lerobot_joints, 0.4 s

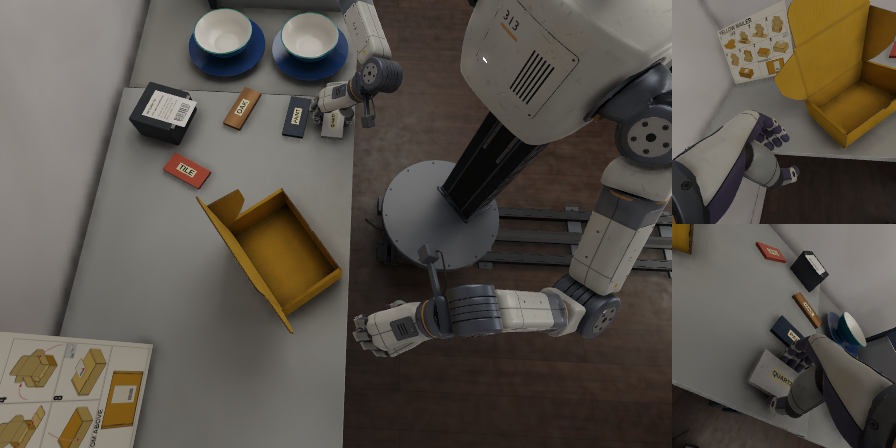R joints 19 60 -69 137 3 -102 109, 321 -278 795, -4 -6 -100, 77 -63 1, 54, tips 15 11 124, 21 81 125, 4 80 125, -13 80 121, -27 83 111. L joints 23 32 -13 115 43 -86 26, 538 204 941, -4 -26 -97, -99 14 0, 40, tips 15 -20 125, 21 -74 125, 4 -74 126, -12 -75 122, -27 -77 109. Torso joints 709. Base. Camera 662 229 1728, -19 -26 -95, -83 55 1
{"right_j1.pos": 18.6, "right_j2.pos": 60.2, "right_j3.pos": -69.0, "right_j4.pos": 137.3, "right_j5.pos": 3.1, "right_j6.pos": -102.1, "right_j7.pos": 109.1, "right_grip.pos": 56, "right_thumb_x.pos": 14.7, "right_thumb_y.pos": 11.4, "right_thumb_z.pos": 124.2, "right_index_x.pos": 20.9, "right_index_y.pos": 80.7, "right_index_z.pos": 125.1, "right_middle_x.pos": 3.9, "right_middle_y.pos": 80.1, "right_middle_z.pos": 125.4, "right_ring_x.pos": -12.6, "right_ring_y.pos": 79.6, "right_ring_z.pos": 121.4, "right_little_x.pos": -26.6, "right_little_y.pos": 82.7, "right_little_z.pos": 110.9, "left_j1.pos": 23.5, "left_j2.pos": 32.2, "left_j3.pos": -13.1, "left_j4.pos": 115.0, "left_j5.pos": 42.8, "left_j6.pos": -86.0, "left_j7.pos": 25.8, "left_grip.pos": 41, "left_thumb_x.pos": 15.3, "left_thumb_y.pos": -19.7, "left_thumb_z.pos": 124.6, "left_index_x.pos": 21.3, "left_index_y.pos": -74.3, "left_index_z.pos": 125.4, "left_middle_x.pos": 3.6, "left_middle_y.pos": -74.3, "left_middle_z.pos": 125.6, "left_ring_x.pos": -12.1, "left_ring_y.pos": -74.6, "left_ring_z.pos": 121.6, "left_little_x.pos": -27.5, "left_little_y.pos": -77.1, "left_little_z.pos": 109.5, "t1.pos": 709.5, "forward.pos": 0.0, "left.pos": 0.0, "turn_left.pos": 0.0}

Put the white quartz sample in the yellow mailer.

{"right_j1.pos": 19.0, "right_j2.pos": 60.2, "right_j3.pos": -68.6, "right_j4.pos": 137.6, "right_j5.pos": 3.9, "right_j6.pos": -102.6, "right_j7.pos": 108.7, "right_grip.pos": 37, "right_thumb_x.pos": 16.8, "right_thumb_y.pos": 42.5, "right_thumb_z.pos": 118.3, "right_index_x.pos": 20.7, "right_index_y.pos": 64.4, "right_index_z.pos": 123.1, "right_middle_x.pos": 3.9, "right_middle_y.pos": 73.1, "right_middle_z.pos": 123.5, "right_ring_x.pos": -12.6, "right_ring_y.pos": 76.2, "right_ring_z.pos": 121.4, "right_little_x.pos": -27.6, "right_little_y.pos": 77.4, "right_little_z.pos": 109.0, "left_j1.pos": 23.5, "left_j2.pos": 32.2, "left_j3.pos": -13.1, "left_j4.pos": 115.0, "left_j5.pos": 42.8, "left_j6.pos": -86.1, "left_j7.pos": 25.8, "left_grip.pos": 41, "left_thumb_x.pos": 15.3, "left_thumb_y.pos": -19.8, "left_thumb_z.pos": 124.6, "left_index_x.pos": 21.3, "left_index_y.pos": -74.3, "left_index_z.pos": 125.4, "left_middle_x.pos": 3.7, "left_middle_y.pos": -73.9, "left_middle_z.pos": 125.6, "left_ring_x.pos": -12.1, "left_ring_y.pos": -74.5, "left_ring_z.pos": 121.7, "left_little_x.pos": -27.5, "left_little_y.pos": -77.3, "left_little_z.pos": 109.4, "t1.pos": 709.3, "forward.pos": 0.0, "left.pos": -0.1, "turn_left.pos": 0.0}
